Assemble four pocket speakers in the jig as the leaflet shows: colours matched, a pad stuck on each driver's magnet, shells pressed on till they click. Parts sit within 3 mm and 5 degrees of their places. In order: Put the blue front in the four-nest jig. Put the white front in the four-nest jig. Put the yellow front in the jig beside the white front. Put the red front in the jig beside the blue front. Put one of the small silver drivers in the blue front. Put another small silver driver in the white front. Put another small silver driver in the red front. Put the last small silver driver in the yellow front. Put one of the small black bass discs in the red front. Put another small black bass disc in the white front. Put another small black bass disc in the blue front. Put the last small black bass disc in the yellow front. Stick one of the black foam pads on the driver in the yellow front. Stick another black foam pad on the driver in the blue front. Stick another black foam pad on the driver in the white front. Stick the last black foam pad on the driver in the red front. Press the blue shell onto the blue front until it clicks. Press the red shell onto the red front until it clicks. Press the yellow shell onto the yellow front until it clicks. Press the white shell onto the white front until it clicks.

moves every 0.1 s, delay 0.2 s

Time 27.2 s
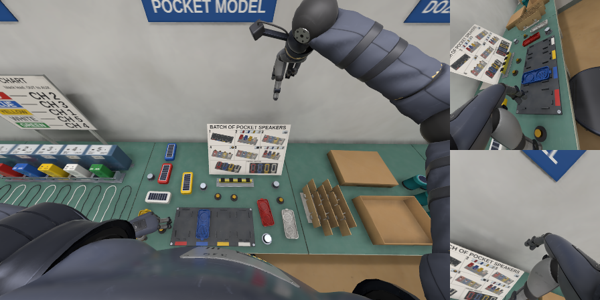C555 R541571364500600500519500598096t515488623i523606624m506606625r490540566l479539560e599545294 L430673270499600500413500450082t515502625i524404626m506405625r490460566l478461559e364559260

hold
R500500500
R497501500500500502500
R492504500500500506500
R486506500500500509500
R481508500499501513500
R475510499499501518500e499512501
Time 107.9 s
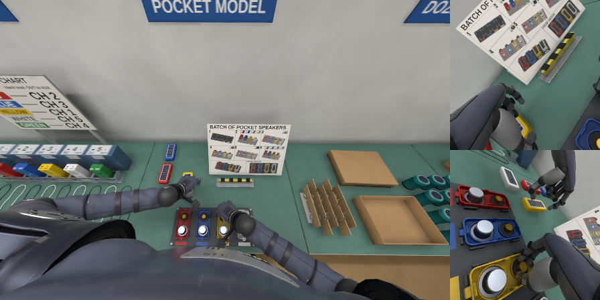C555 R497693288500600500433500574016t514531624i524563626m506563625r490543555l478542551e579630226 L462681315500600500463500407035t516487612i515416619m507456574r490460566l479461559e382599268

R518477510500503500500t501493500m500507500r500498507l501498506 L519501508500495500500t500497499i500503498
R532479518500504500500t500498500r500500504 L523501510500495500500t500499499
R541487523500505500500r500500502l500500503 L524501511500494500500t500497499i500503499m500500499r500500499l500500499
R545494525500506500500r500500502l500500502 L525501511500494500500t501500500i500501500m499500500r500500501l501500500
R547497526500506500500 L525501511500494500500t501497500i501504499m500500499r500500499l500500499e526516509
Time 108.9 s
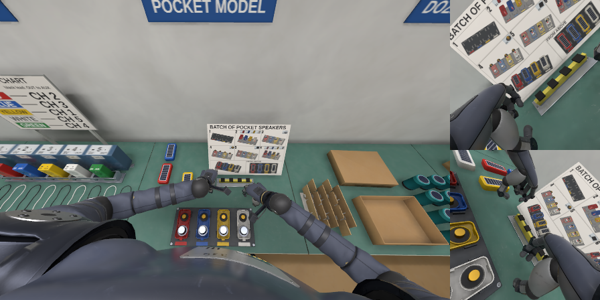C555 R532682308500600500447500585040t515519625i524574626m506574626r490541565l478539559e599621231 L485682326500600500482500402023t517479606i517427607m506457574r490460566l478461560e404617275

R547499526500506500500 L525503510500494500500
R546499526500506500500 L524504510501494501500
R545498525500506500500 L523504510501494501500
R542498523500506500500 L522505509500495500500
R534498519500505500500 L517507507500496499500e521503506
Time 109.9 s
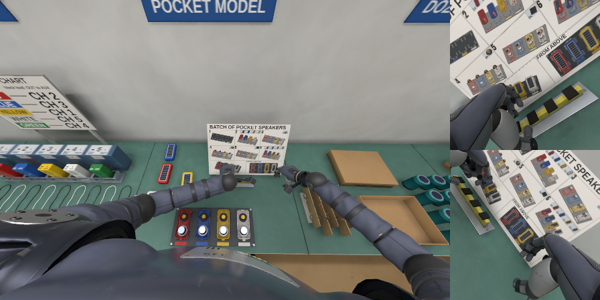C555 R570681329500600500462500592040t515519625i524574626m506574626r490540566l478539559e614608239 L506688335500600499499499400023t517480606i517426607m506456574r490460566l478461560e431625280

L501500500
hold
L500500500
hold
L499500500
L499500500
hold
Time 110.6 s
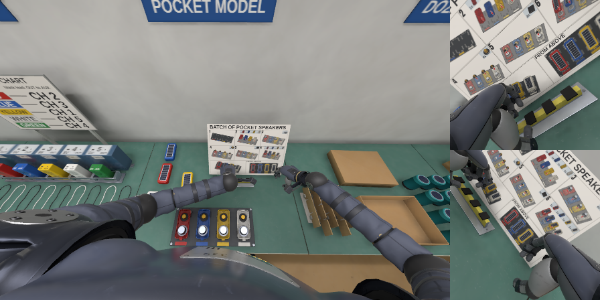C555 R570681329500600500462500592040t515519625i524574626m506574626r490540566l478539559e614608239 L506689335500600500499500400023t517480606i517426607m506456574r490460566l478461560e432626280

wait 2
Rt500497501i499504501m500495498
R500500500t500488502i497515502m499482487
Rt500477500i496523500m499471467
Rt500474498i494525498m500477458
Rt500480497i494517496m501489465
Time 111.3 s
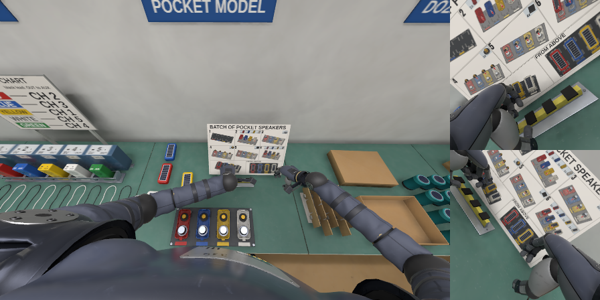C555 R570681329500600500462500592046t515512626i522584628m505561617r490540566l478539559e614608239 L506689335500600500499500400023t517480606i517426607m506456574r490460566l478461560e432626280

hold
Rm501500493
hold
Rm500500499
hold
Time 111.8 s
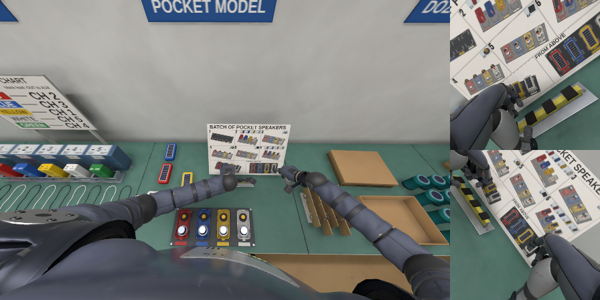C555 R570681329500600500462500592072t515488623i516606624m506544575r490540566l478539559e614608239 L506689335500600500499500400023t517480606i517426607m506456574r490460566l478461560e432626280

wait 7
L500505500501499500500t500499500i500501500
L500509500t500495500i500505500
L500510500
L500507500i500505500
L499504500t500498500i500504500
Li500504500
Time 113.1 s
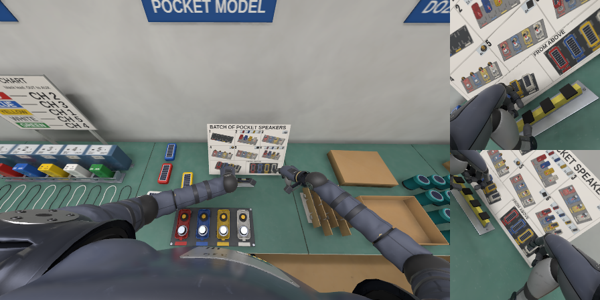C555 R570681329500600500462500592072t515488623i516606624m506544575r490540566l478539559e614608239 L506692336500600501500501400017t517476606i517431607m506456574r490460566l478461560e433626279

Lt500498500i500504500
L500500500t500497500i500505500
Lt500496500
Li501505500
Lt500501500i500505500
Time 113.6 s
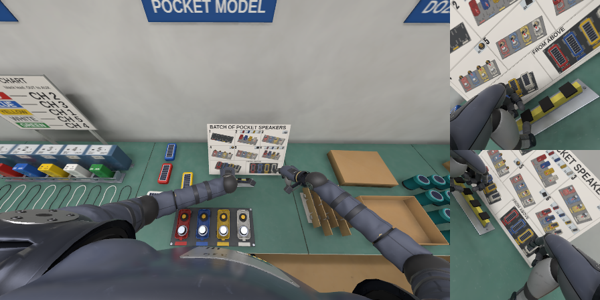C555 R570681329500600500462500592072t515488623i516606624m506544575r490540566l478539559e614608239 L506693335500600501500501400010t517472606i518437608m506457574r490460566l478461560e433626279

Lt501500500i500501500
L500499500t501497499i501502499m500500498r500500498l501500498
L500496499m500500497r500500497l501500497
L500488497t500496498i500503498m500500497
L498482492i500504498m500500497r500500497l500500497
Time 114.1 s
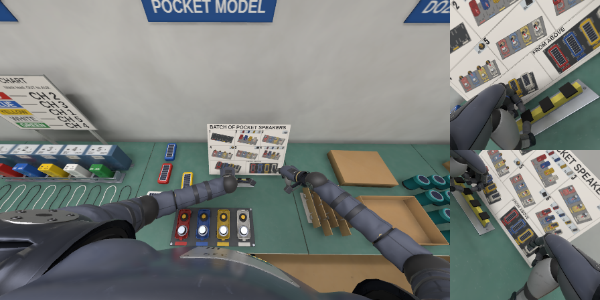C555 R570681329500600500462500592072t515488623i516606624m506544575r490540566l478539559e614608239 L506693335500600501500501400008t517471607i518439608m506456573r490460565l479461559e433626279

L496484477m500500497r500500497
L493488460t500498499m500500497l500499498e483503484
L491494450m500500497r500499498e481504478
L491498447e483505474
L491500446r500499498l500499499e485504472
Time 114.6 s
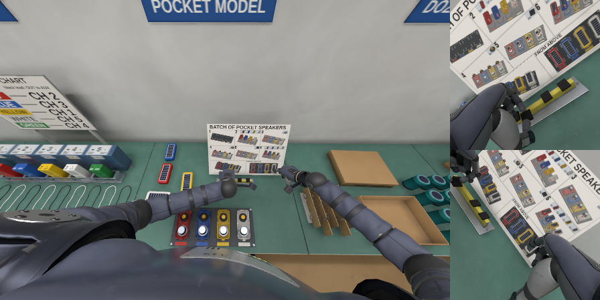C555 R570681329500600500462500592072t515488623i516606624m506544575r490540566l478539559e614608239 L505686325500600501500501400007t518469606i518439608m506456569r490460561l479461555e428627274

L492501447e486503472
L491501447e487502472
L491501447e488501472
L491502448e490500473
L492505451e492499475
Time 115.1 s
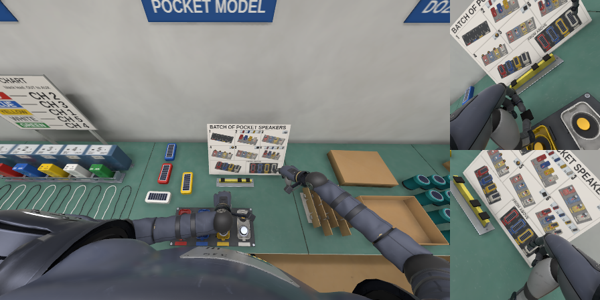C555 R570681329500600500462500592072t515488623i516606624m506544575r490540566l478539559e614608239 L500685297500600501500501400006t518469607i518439608m506456567r490459559l478459554e419629260

L494510463
L497513478
L499509490
hold
L500500500499500500500
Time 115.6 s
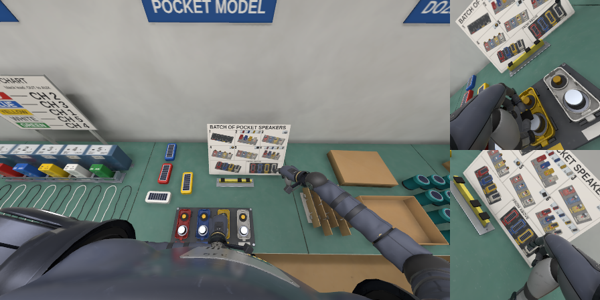C555 R570681329500600500462500592072t515488623i516606624m506544575r490540566l478539559e614608239 L496689276500600501500501400006t518469607i518439608m506456567r490459559l478459554e416629248

hold
hold
Lt498499499i501505498m500499499
hold
hold
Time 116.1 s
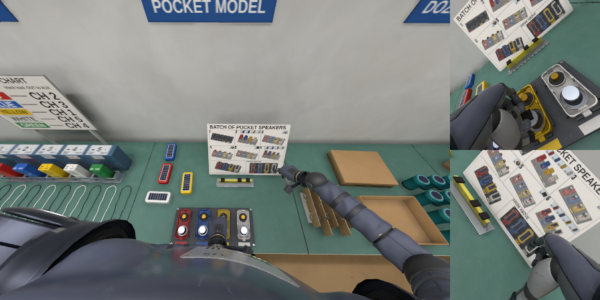C555 R570681329500600500462500592072t515488623i516606624m506544575r490540566l478539559e614608239 L496690274500600500500500400006t518469607i518439608m506456567r490459559l478459554e416629248

hold
hold
L499504500500503500500
L499508500500505500500
L499508500
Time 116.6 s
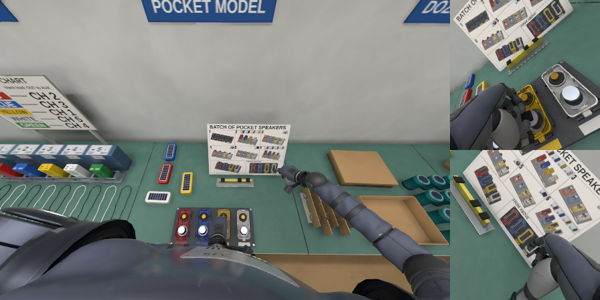C555 R570681329500600500462500592072t515488623i516606624m506544575r490540566l478539559e614608239 L496690274500600500499500400007t516470607i518440608m506455566r490459559l478459554e415628248

L499507500
L500505499
hold
hold
L500502500
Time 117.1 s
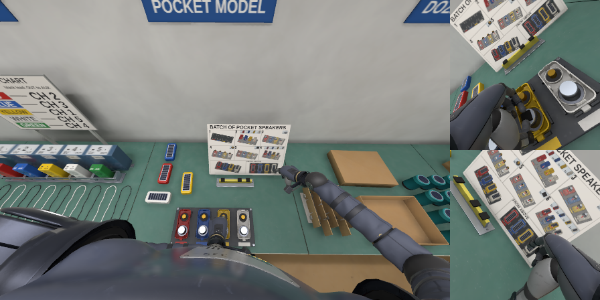C555 R570681329500600500462500592072t515488623i516606624m506544575r490540566l478539559e614608239 L496693275500600500495500400007t516470606i518440608m506455566r490459559l478459554e415628249

hold
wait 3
L500500500
Lt501498499i500503498
hold
hold
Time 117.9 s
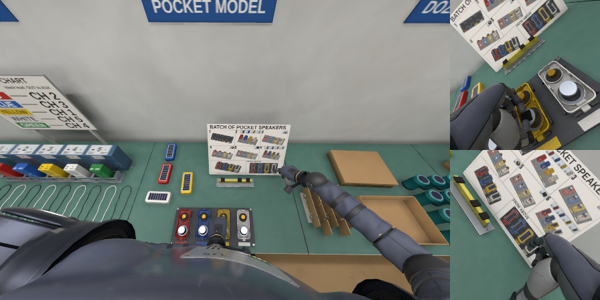C555 R570681329500600500462500592072t515488623i516606624m506544575r490540566l478539559e614608239 L496693275500600500495500400007t516469606i518440608m506455566r490459559l478459554e415628249

L500500500
hold
hold
hold
Lt501499499
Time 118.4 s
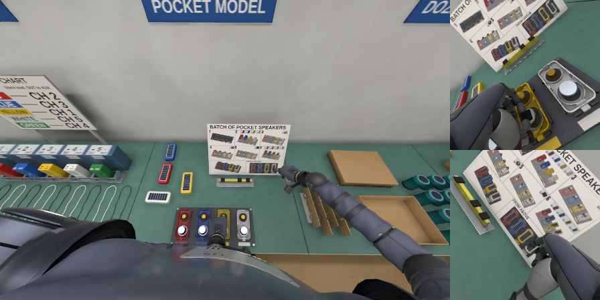C555 R570681329500600500462500592072t515488623i516606624m506544575r490540566l478539559e614608239 L496693274500600500495500400007t516469607i518439608m506455566r490459559l478459554e415628248

L500501500500499500500i500502499
L500502500t500501500i500499500
Lt500502500i500498500
L500501500500501500500t500503500i500497500
L500497501t499505500i499496500
L500494503t499508501i498491500m500501502r500500502l500500502
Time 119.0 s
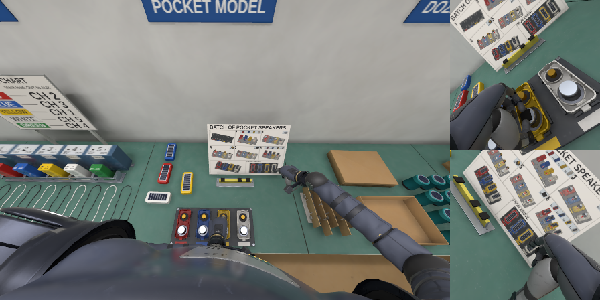C555 R570681329500600500462500592072t515488623i516606624m506544575r490540566l478539559e614608239 L496693274500600500496500400008t517470606i518437608m506455566r490459559l478459554e415628248

L501494508t500508502i499491500m500501505r500500503l501502503
L501497513t500505500m500500506r500500504
L501500512m500500505l501501503
L500503508m500500503r500500502l500500502
L500505504m500500502r500500502
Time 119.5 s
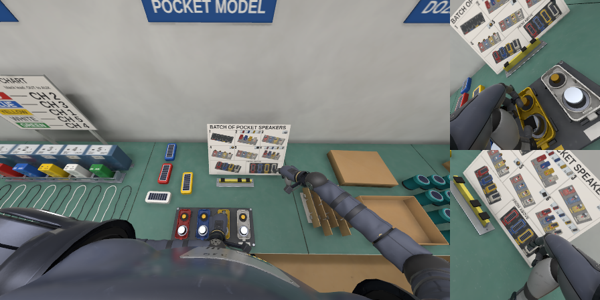C555 R570681329500600500462500592072t515488623i516606624m506544575r490540566l478539559e614608239 L496692279500600500495500400023t516480607i517427608m506456572r490459563l479461557e415628250

L500505501l500500502
L500504500t501500500
Lr500501501l500500501
hold
Lt502501502
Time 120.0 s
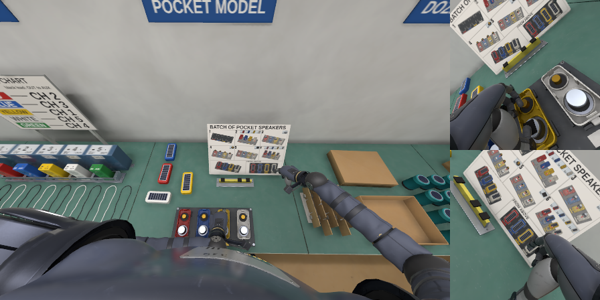C555 R570681329500600500462500592072t515488623i516606624m506544575r490540566l478539559e614608239 L496693280500600500495500400022t515479605i517427608m506456574r490459565l479461560e415628251

hold
hold
Lt503501502
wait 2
L500492501
L500482505
L500478519t500501500e498498513
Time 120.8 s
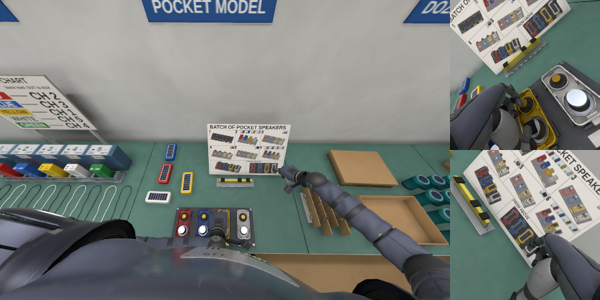C555 R570681329500600500462500592072t515488623i516606624m506544575r490540566l478539559e614608239 L496692280500600499495499400023t516480606i517427608m506456574r490460566l479461560e415628251

L499480534501499500500t499500499e499497522
L499487546e501497525
L499495550500499500500e503497525
L499499551e504496526
L498500551500499500500e505495526
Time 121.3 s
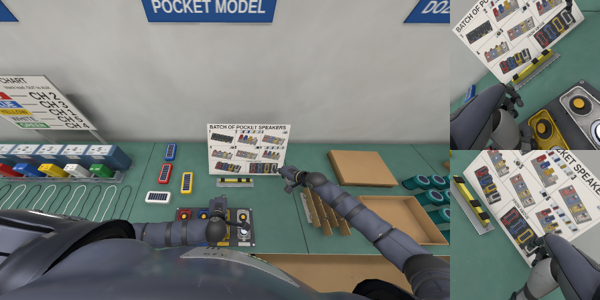C555 R570681329500600500462500592072t515488623i516606624m506544575r490540566l478539559e614608239 L496683298500600500496500400024t517480607i517427608m506456574r490460566l479461560e415627261

L498500551500498500500e506495525
L499500551e508495524
L499503549e509495523
L499507545500499500500e509495520
L499511532
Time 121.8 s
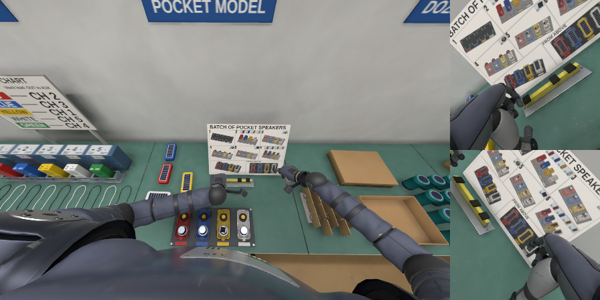C555 R570681329500600500462500592072t515488623i516606624m506544575r490540566l478539559e614608239 L495684326500600500498500400024t517480606i517427608m506456574r490460566l479461560e418624275

L499514518
L499510506
L500503501
hold
hold
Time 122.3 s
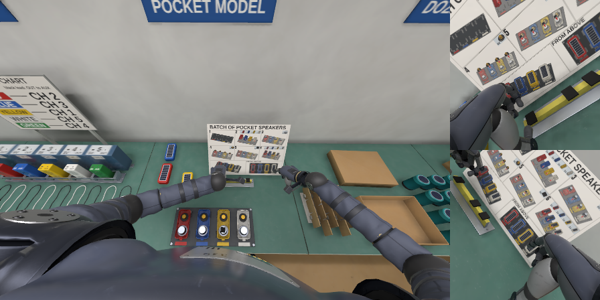C555 R570681329500600500462500592072t515488623i516606624m506544575r490540566l478539559e614608239 L495689335500600500499500400024t517480606i517427608m506456574r490460566l479461560e422624278

hold
hold
hold
L501500500
hold
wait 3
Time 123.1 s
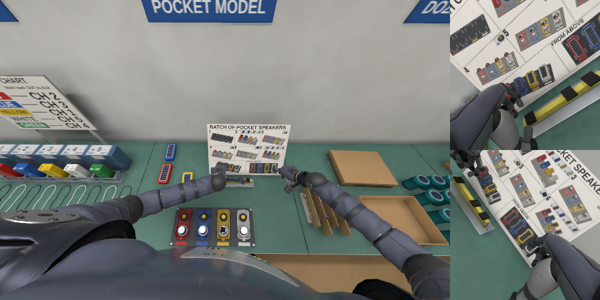C555 R570681329500600500462500592072t515488623i516606624m506544575r490540566l478539559e614608239 L495689335500600500499500400024t517480606i517427608m506456574r490460566l479461560e422624278

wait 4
L499505500t500495500i500505500
L499510500
L500510499t500495500i500505500
L500507499i501505500
L499504500501499500500t500498500i501505500
Lt500498500i500505500
